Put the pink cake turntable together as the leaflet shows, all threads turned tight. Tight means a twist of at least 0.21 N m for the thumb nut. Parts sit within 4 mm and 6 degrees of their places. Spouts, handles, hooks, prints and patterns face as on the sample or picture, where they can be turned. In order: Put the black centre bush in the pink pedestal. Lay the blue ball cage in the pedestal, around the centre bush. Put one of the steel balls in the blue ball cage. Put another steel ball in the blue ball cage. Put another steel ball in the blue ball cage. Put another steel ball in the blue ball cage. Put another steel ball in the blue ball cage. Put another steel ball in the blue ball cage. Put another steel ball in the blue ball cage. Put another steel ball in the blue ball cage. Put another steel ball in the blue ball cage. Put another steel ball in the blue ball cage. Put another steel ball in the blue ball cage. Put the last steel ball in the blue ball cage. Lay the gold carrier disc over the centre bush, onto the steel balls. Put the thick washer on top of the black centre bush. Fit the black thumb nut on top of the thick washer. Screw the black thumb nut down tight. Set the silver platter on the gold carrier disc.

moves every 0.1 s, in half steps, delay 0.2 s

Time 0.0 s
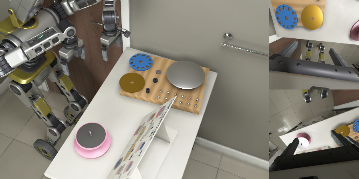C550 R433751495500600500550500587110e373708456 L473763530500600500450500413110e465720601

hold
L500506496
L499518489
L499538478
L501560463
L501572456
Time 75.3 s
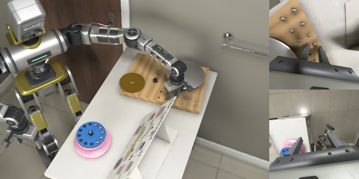C550 R390786411500600500403500524082e320718425 L553811494500600500414500450028e500749542

L501522498
L500512500
hold
hold
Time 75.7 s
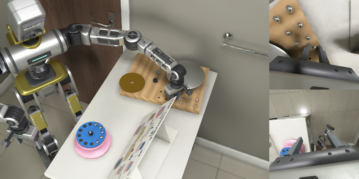C550 R390786411500600500403500524082e320718425 L553816494500600500413500450028e500752541

L500500500500500500483
hold
hold
hold
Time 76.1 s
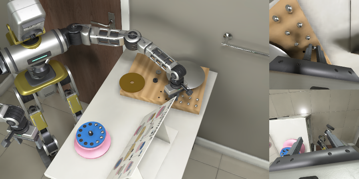C550 R390786411500600500403500524082e320718425 L553816493500600500413500450015e500752541

L500498500
L492486497500500500495
L479472492
L449468479
L418472467500498500500e503478537
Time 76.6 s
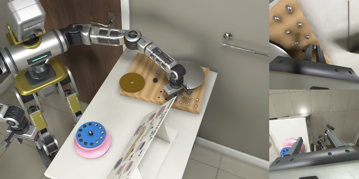C550 R390786411500600500403500524082e320718425 L551813493500600500414500450014e500750543

L403478461e502480528
L398484457500496503500e498482516
L398488457500494503500
L398486457502492501500
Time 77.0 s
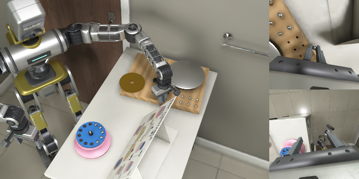C550 R390786411500600500403500524082e320718425 L535808486501600500414500449014e500746549

L397486459500490500500
L397486459499490502500
L398486457499490502500e496486470
L398486457499490502500e494484459
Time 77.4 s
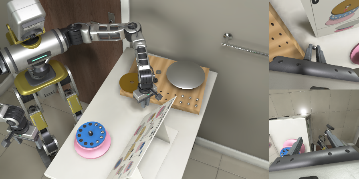C550 R390786411500600500403500524082e320718425 L512805477501600500418501443014e500744548

L398486457502490501500e492486455
L400486458502490501500e488484448
L400486458499490502500
L400486458499490502500
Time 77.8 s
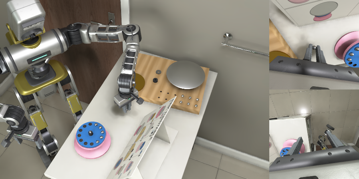C550 R390786411500600500403500524082e321718425 L489802467500600500422500437014e499741540

L400486458500492500500
L398488457500492500500
L400490458499492502500e467484432
L406494463
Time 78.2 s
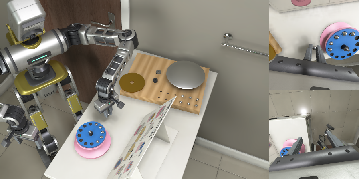C550 R390785411500600500403500524082e320718425 L467799458500600500427500432014e495739526

L432506471500498500500
L458516483500498500500
L483512493
hold
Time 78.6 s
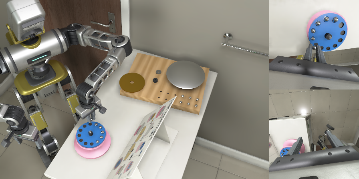C550 R390786411500600500403500524082e321718425 L449799451500600500429500430014e488736513

hold
hold
hold
L500510500
L500520500
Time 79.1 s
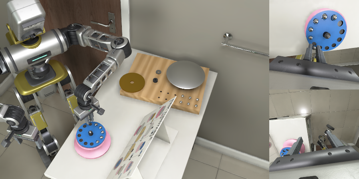C550 R390786411500600500403500524082e320718425 L448800450500600500429500429014e487737511

L500524500
L500522500
L500514500
L500508500500500500510
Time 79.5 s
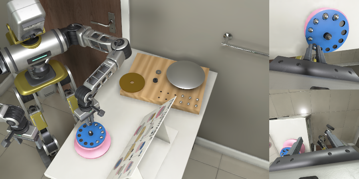C550 R390786411500600500403500524082e320718425 L448804450500600500429500429014e487739511

L500504500500500500508
hold
hold
L500496500
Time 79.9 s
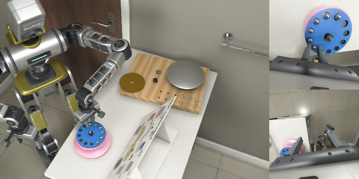C550 R390786411500600500403500524082e320718425 L448806450500600500429500429022e487740510

L505482503
L516466509
L548464522e519478538
L581474535500498500506
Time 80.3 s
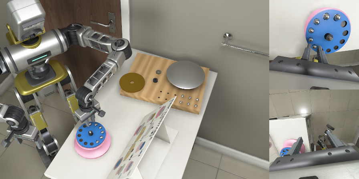C550 R390786411500600500403500524082e320718425 L449803451500600500429500429022e487740511

L598490542498496499500
L602504543500496497500
L602510546498494496500
L604510544498492496500e522508569
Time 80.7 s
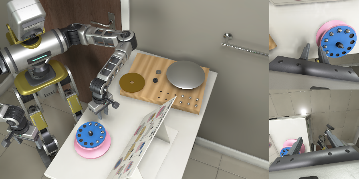C550 R390786411500600500403500524082e320718425 L467799458501600499430500428028e493737523

L602510543497492493500e515502565
L602510543497492493500
L602510543497492493500
L602510543496492495500
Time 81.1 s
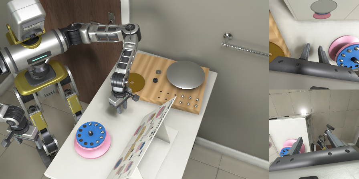C550 R390786411500600500403500524082e320718425 L489801468504600497434501424028e498739539

L602508543496492495500
L602508543497492493500
L602510543497490493500e500506534
L602510543495490494500e500506532
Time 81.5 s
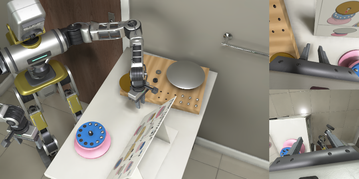C550 R390785411500600500403500524082e320718425 L512803478508600495439501421028e500743551

L602508543495492494500e499506526
L601510544496492495500e500508514
L602510543496492495500e500506503
L602510543496492495500
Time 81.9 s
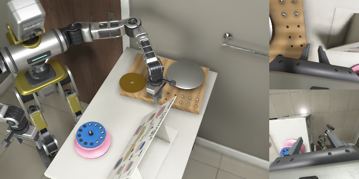C550 R390786411500600500403500524082e320718425 L535805487513599492445501417028e500744558

L602508543496494495500
L596510541498496496500
L574508530
L548504519500498497500
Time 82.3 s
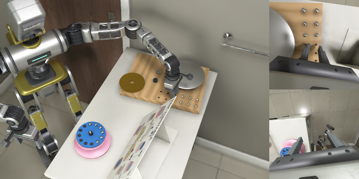C550 R390785411500600500403500524082e320718425 L557807497516598490449500414028e500746557

L524502507
hold
hold
hold
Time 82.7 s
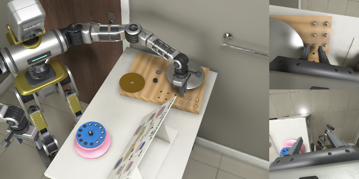C550 R390785411500600500403500524082e320718425 L566809501517598490450500413028e501749551

hold
L500512500
L501524498
L501530498
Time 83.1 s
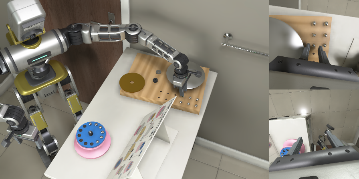C550 R390786411500600500403500524082e320718425 L566809501517598490450500413028e501749551

L501528498
L500520500
L500512500
hold
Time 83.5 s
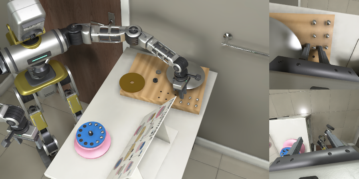C550 R390786411500600500403500524082e320718425 L567815501517598490450500413028e501751550

hold
L498500499500500500483
hold
hold
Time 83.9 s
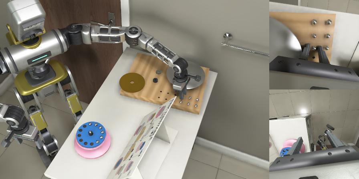C550 R390786411500600500403500524082e320718425 L567816501517598490450500413028e501752550

hold
L500498500
L496488499500500500495
L485476494
L457470482e500474527
